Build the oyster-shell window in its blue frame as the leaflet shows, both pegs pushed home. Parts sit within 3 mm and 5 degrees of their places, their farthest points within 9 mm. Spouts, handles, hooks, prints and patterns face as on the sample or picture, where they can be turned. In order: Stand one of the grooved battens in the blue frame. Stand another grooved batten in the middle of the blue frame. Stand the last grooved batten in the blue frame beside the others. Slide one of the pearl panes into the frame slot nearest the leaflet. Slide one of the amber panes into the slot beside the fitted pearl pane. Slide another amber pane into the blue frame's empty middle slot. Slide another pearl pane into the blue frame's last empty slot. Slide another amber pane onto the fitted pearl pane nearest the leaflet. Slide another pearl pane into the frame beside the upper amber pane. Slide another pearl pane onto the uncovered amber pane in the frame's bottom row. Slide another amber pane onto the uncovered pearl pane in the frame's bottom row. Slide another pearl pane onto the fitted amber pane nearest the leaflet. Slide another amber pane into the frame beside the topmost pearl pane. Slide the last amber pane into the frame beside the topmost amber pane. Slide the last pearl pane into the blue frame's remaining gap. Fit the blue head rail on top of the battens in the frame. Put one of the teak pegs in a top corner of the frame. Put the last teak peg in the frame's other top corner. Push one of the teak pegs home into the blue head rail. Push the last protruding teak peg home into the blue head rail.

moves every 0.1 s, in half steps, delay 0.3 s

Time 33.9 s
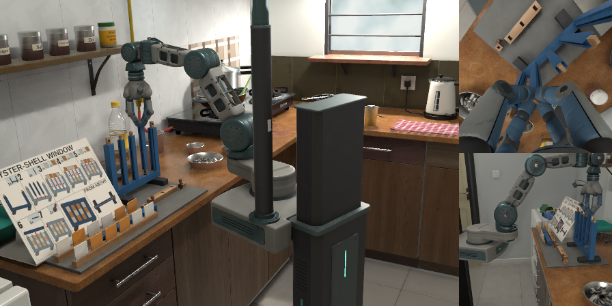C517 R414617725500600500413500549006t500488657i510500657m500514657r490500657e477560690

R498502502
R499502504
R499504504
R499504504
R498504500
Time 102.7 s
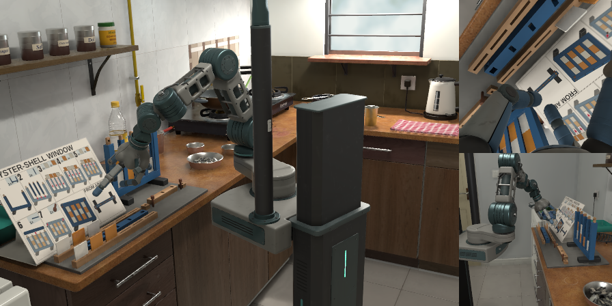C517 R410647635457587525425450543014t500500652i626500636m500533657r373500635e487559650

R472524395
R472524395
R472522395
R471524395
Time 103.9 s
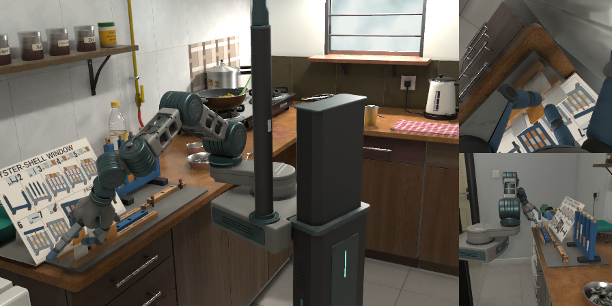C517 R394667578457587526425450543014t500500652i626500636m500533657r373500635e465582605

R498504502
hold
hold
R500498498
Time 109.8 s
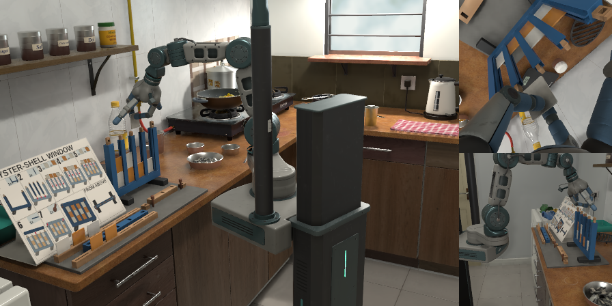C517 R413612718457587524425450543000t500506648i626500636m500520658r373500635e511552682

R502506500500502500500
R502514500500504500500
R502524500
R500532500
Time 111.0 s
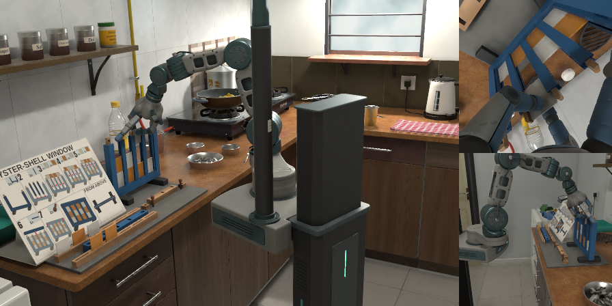C517 R414630718457587524424450542000t500506648i626500636m500520658r373500635e509553683

R504546501
R500528500
R500512500
R500502500
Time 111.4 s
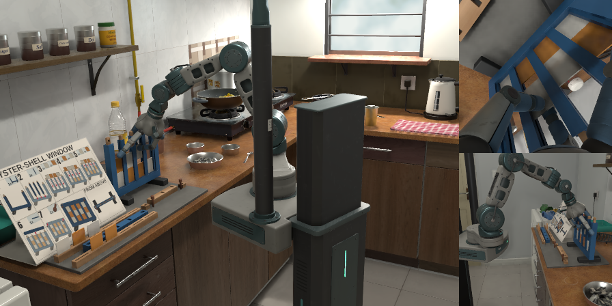C517 R414644718457587524424450542000t500506647i626500636m500520658r373500635e505556685

hold
R500500500
Rt500493505m500506499
Rt500487508
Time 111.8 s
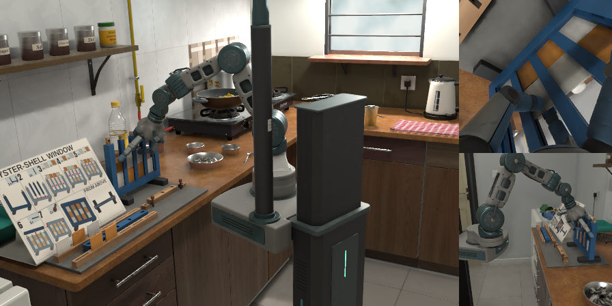C517 R414646718456587524424450542000t500506647i626500636m500520658r373500635e504556685

Rt500482511
Rt500493505m500507500
Rt500504498m500508501
Rt500509495m500506501
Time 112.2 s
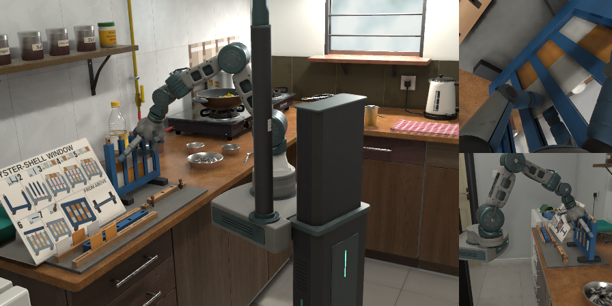C517 R414646718456587524424450542012t500494655i626500636m500525657r373500635e504556685

hold
Rt500503498
hold
Rt500501499
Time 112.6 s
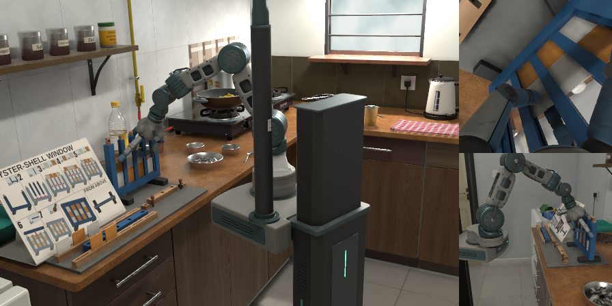C517 R414645718456587524424450542014t500498653i626500636m500532658r373500635e504556685

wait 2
R500488500
R502472500
R509456494
R522450488
R552462469
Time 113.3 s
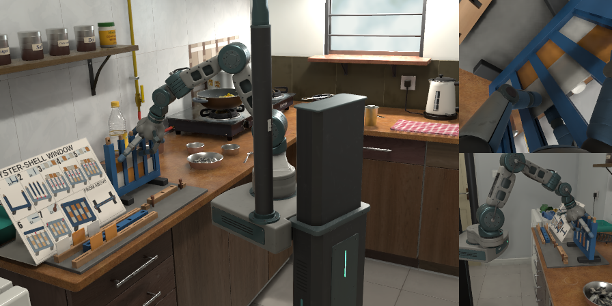C517 R414644717457587524424450542013t500500652i626500636m500532658r373500635e505555685

R575482451
R572498431
R549508415
R516518402
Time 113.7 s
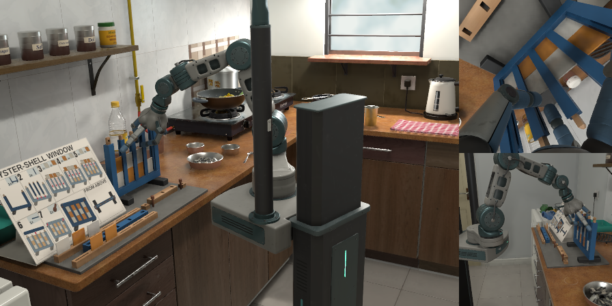C517 R422635713456587524424450542013t500500652i626500636m500532658r373500635e518552681

R491526396
R476528392
R474528393
R476526394
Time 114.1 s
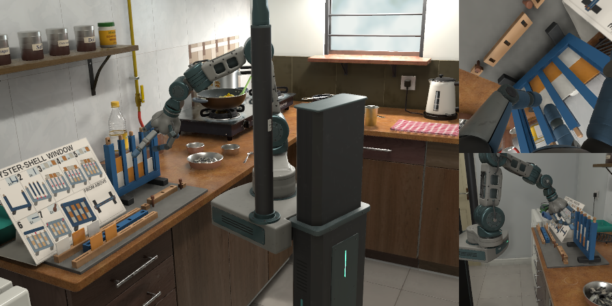C517 R430637695456586524424450542013t500500652i626500636m500532658r373500635e522550678

R477528396500502500500
R475528397
R476528394
R476526394
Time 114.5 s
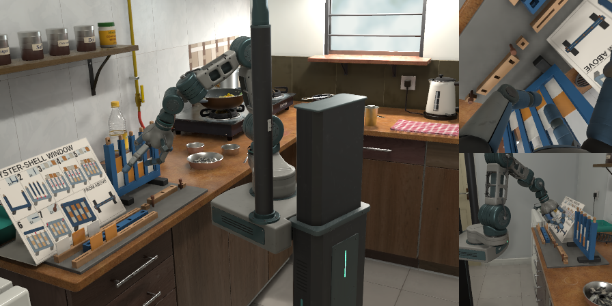C517 R425643672456587524424450542013t500500652i626500636m500532658r373500635e510551671

R476526394e450522441
R476526394
R479526396
R477526396
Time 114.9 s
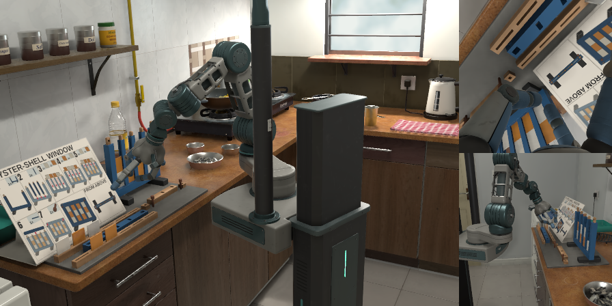C517 R420649650457587525425450543013t500500652i626500636m500532658r373500635e498555660

R474528395
R476528394
R477528398
R482536416
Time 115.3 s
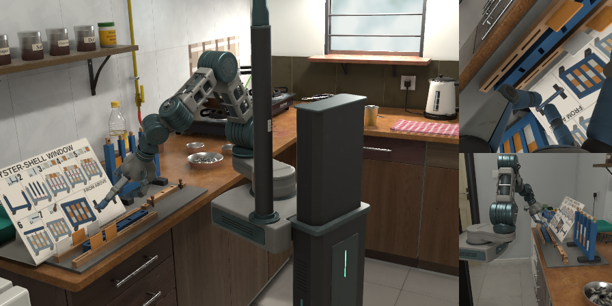C517 R415655627457587525425450543013t500500652i626500636m500532658r373500635e487561644

R486544438
R492550467
R496550488
R496538501
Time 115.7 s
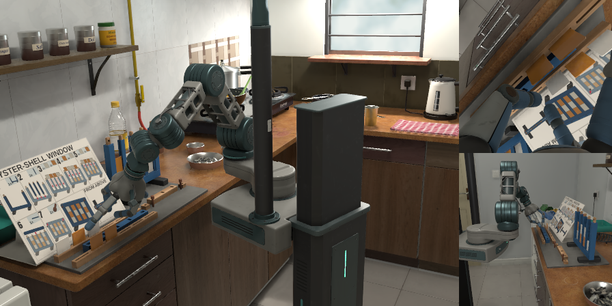C517 R411662607457587525424450543013t500500652i626500636m500532658r373500635e479568630

R495522505
R497510505
hold
hold
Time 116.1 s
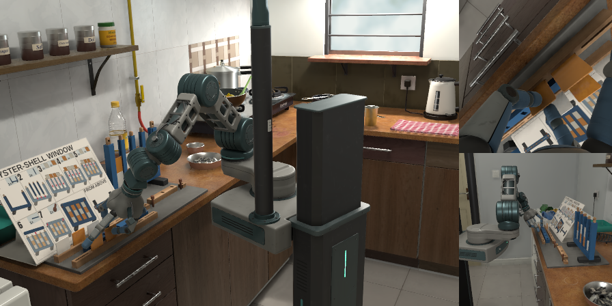C517 R409671605457587525425450543013t500500652i626500636m500532658r373500635e476572627

hold
Rt500506496m500495501
hold
Rm500494501
Rm500492499
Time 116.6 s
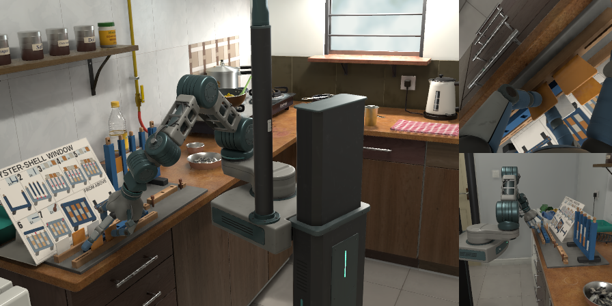C517 R409672605457587525425450543011t500501651i626500636m500531658r373500635e476572627

Rm500492499
hold
Rm500496499
Rm500494498
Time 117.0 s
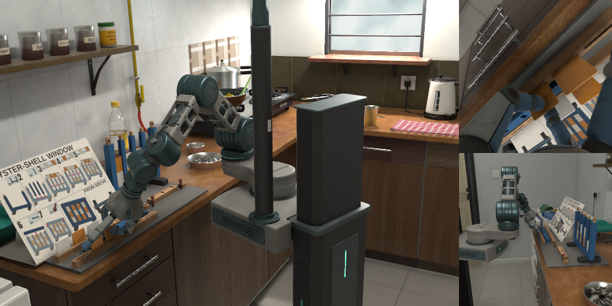C517 R409672605457587525425450543000t500506648i626500636m500523658r373500635e476572627

Rt500501499m500493497
Rt500501498m500491496
Rt500502498m500491496
Rm500491496
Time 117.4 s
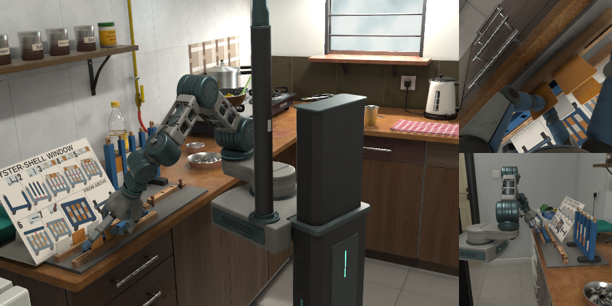C517 R409672605457587525425450543000t500505648i626500636m500521658r373500635e476572627

R500498500
R500486500
R500472500
R500450500
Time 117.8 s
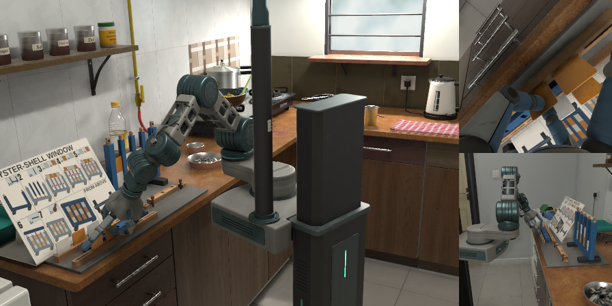C517 R409672605457587525425450543000t500505648i626500636m500520657r373500635e476572627

R501430504
R504418524
R510418551
R517434576
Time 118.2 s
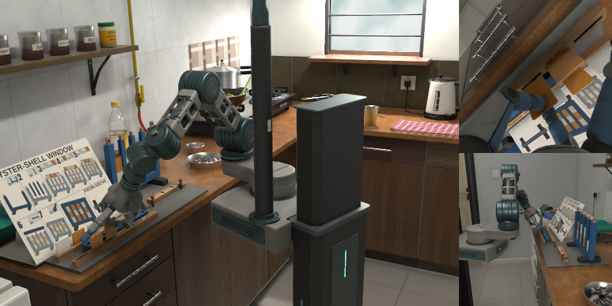C517 R409662605457587524424450542000t500505648i626500636m500520657r373500635e478568630

R520452596
R521460604
R521462604
R521462602
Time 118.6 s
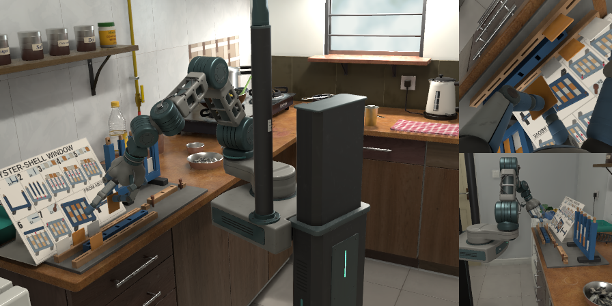C517 R412648620456587524424450542000t500505648i626500636m500520657r373500635e486559644

R521462602
R521462604
R521462604
R521462604
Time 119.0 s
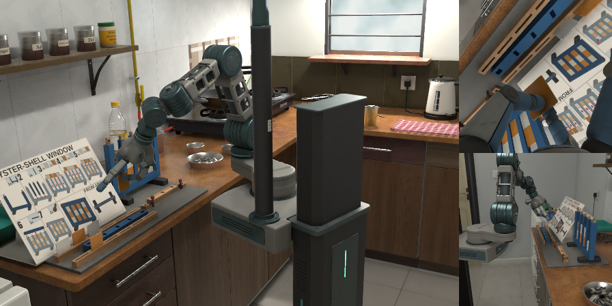C517 R416639642456587524425450542000t500505648i626500636m500520657r373500635e498553660

R521462604
R521460604
R522460606
R522462606
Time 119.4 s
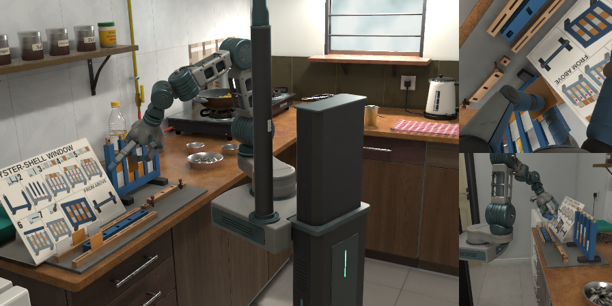C517 R421631664456587524424450542000t500505648i626500636m500520657r373500635e510550672

R521462604500502500500
R521462602
R521460604
R521460604
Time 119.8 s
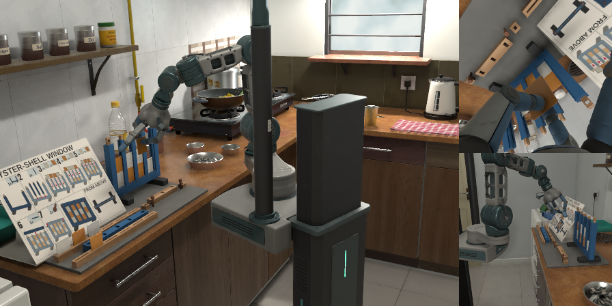C517 R425623687457587524425450543000t500505648i626500636m500520657r373500635e522550678

R519462604
R513466603
R500470599
R474484585
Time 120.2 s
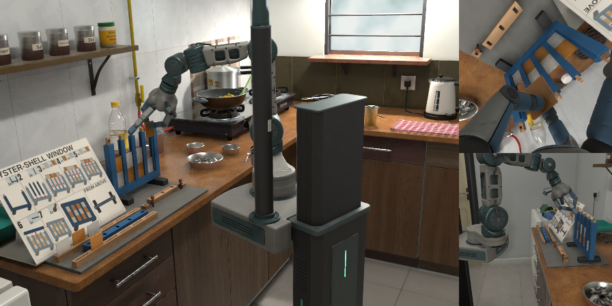C517 R430615709457587524425450543000t500505648i626500636m500520657r373500635e528550679

R452496567
R452504540
R467504522
R485502507
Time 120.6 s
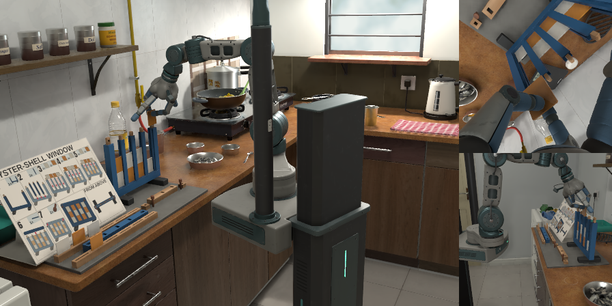C517 R425611727457587524424451543000t500505648i626500636m500520657r373500635e520551683

R494500503
hold
hold
hold
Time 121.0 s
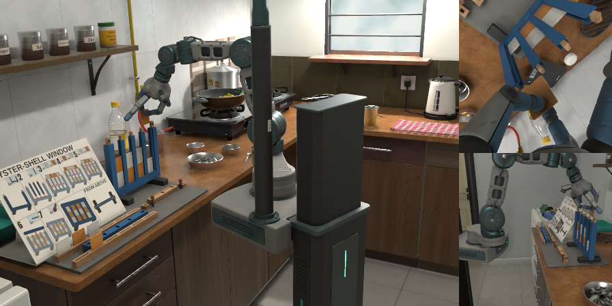C517 R421612730457587525425450543000t500505648i626500636m500520657r373500635e515552685

hold
hold
R500500498
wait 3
R502508502
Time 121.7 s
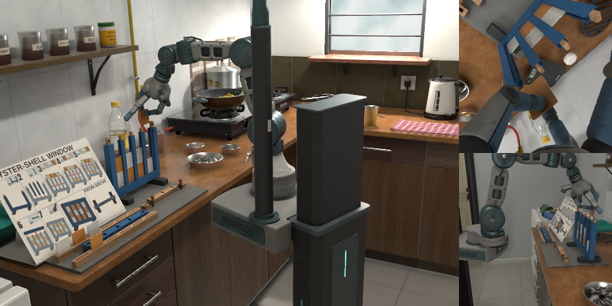C517 R421611730457587525425450543000t500505648i626500636m500520657r373500635e515552685

R502518502e505506507
R502526502
R502530502
R500538500
R498544500
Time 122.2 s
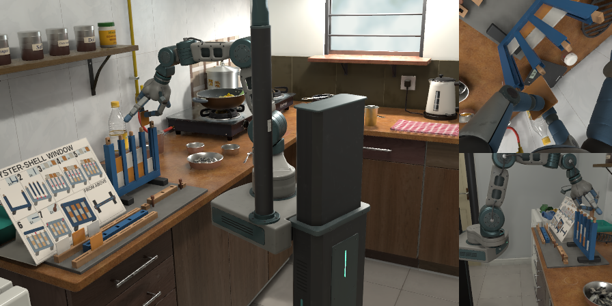C517 R421614730457587525425450543000t500505648i626500636m500520657r373500635e515553686

R500550498500498500500
R502554500
R500566500
R500574502
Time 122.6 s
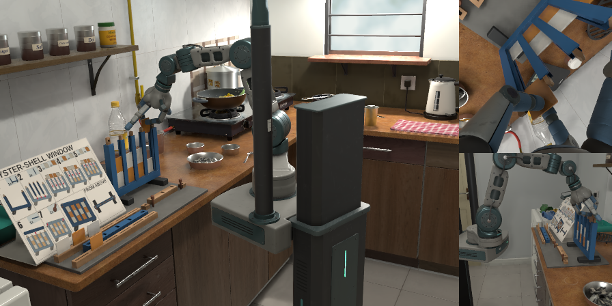C517 R421622730457587525425450543000t500505648i626500636m500520657r373500635e514553687

R500572500
R500560500
R502544500
R500526500
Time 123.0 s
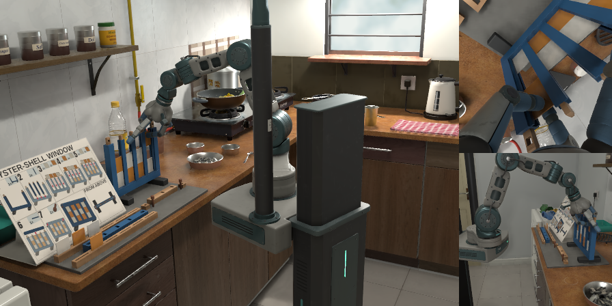C517 R421637730457587524424450542000t500505648i626500636m500520657r373500635e511555688

R500512500
hold
hold
hold
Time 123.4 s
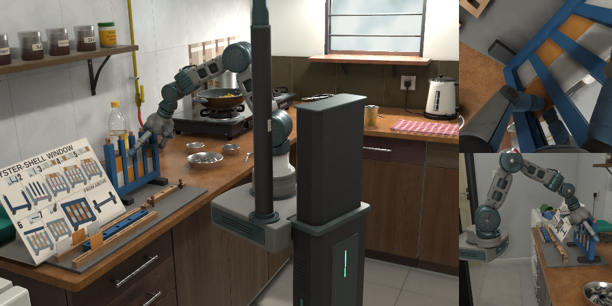C517 R421645730457587524424450542000t500505648i626500636m500520657r373500635e508556689

Rt500488508m500506499
Rt500481511
Rt500478512
Rt500494503m500506499
Rt500508496m500508501
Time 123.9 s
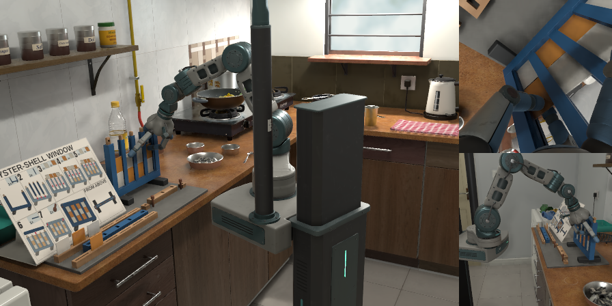C517 R421645730457587524424450542003t500500652i626500636m500521657r373500635e509556689

Rt500513493
Rt500510495
Rt500506497
hold
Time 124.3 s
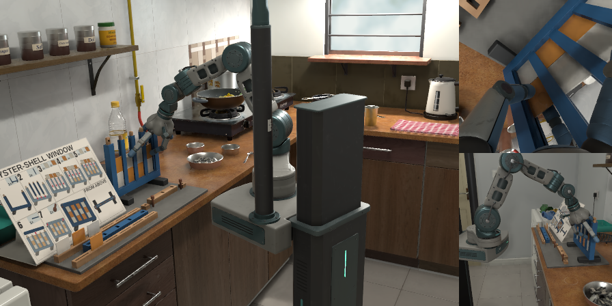C517 R421645730457587524424450542018t500492656i626500636m500529657r373500635e509556689

hold
R500488498
R502474498
R509456494
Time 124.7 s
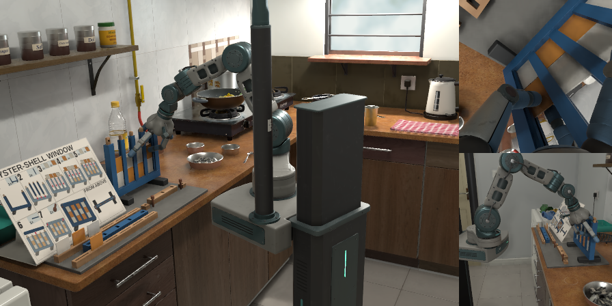C517 R421645730457587524424450542013t500500652i626500636m500532657r373500635e509556689

R520448489
R550460471
R573482453
R568498432
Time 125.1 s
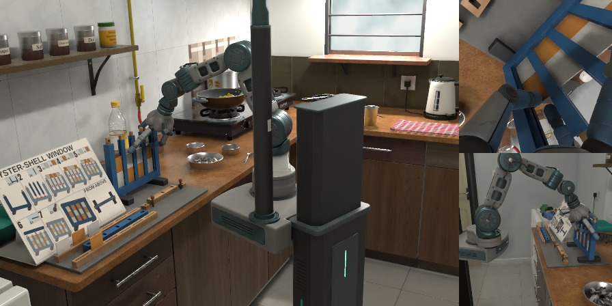C517 R422639730456587525424450542013t500500652i626500636m500532657r373500635e513554687

R543508416
R503518406
R471524401
R457526400
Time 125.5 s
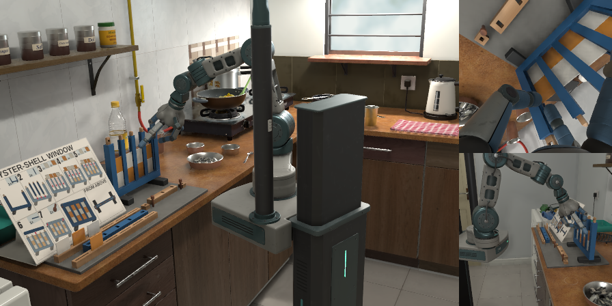C517 R435635718456586525425450542013t500500652i626500636m500532657r373500635e528550681

R457526400
R459524401
R460524403
R457524402
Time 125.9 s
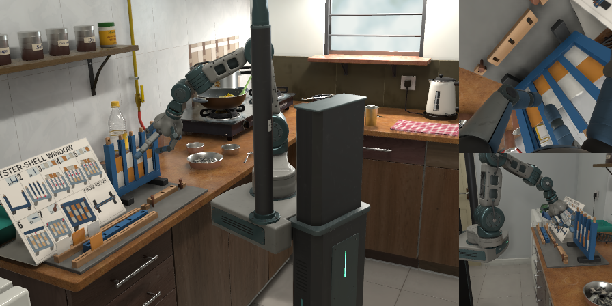C517 R430640697457587525424450542013t500500652i626500636m500532657r373500635e520550678

R457524402e439516461
R457524402
R459524401
R457524402
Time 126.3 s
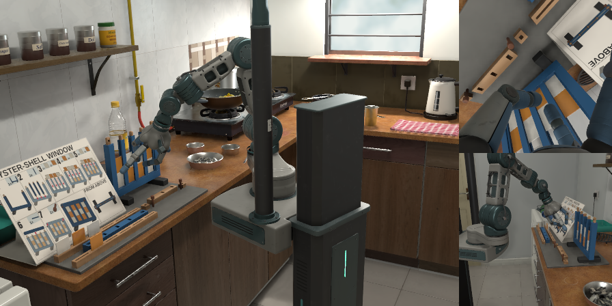C517 R421645676457587525424450542013t500500652i626500636m500532657r373500635e507552671

R457524400
R459524401
R457524402
R457524402
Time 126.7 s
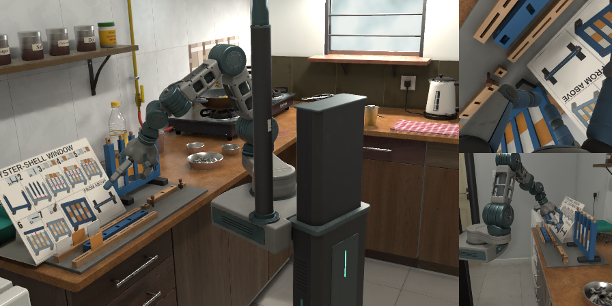C517 R412650655457587525424450542013t500500652i626500636m500532657r373500635e493557660

R459524401
R460524403500500502500
R460526407
R465534423
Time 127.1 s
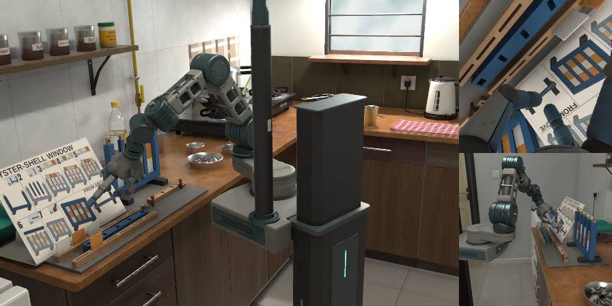C517 R403656634457587525424450542013t500500652i626500636m500532657r373500635e480563646

R474544441
R487548468
R496548488
R496538503
